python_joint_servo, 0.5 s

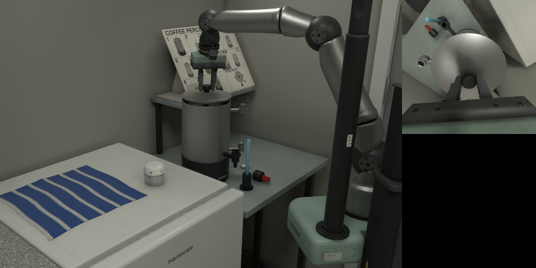R joints -50 22 2 72 -8 79 48, 415 422 337, 17 1 -99, -8 100 0, 31. Torso joints 395. Base. Camera -1017 660 686, 93 -14 -34, -15 -99 1
arm.servo_j([-0.872, 0.382, 0.032, 1.258, -0.140, 1.387, 0.841])
arm.gripper.move(0.031)
torso.move(0.395)
base.move(0.000, 0.000, 0.000)

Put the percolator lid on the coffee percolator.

arm.servo_j([-0.870, 0.382, 0.032, 1.298, -0.141, 1.347, 0.845])
arm.gripper.move(0.000)
